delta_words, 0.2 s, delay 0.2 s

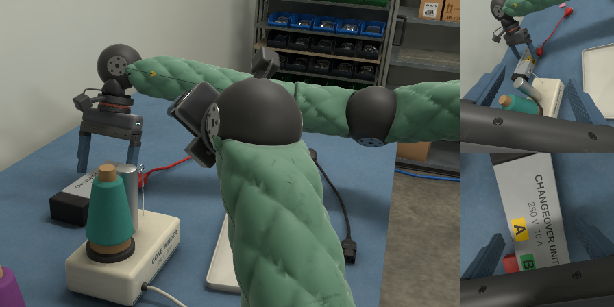R -223 480 969, -12 94 -31, -93 0 36, 95. L -24 266 665, -27 41 87, 75 66 -7, 84. Camera 529, 2 40 91, 100 -5 0

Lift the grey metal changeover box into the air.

R down 27 near 2 tipaway 0 close 3 L right 0
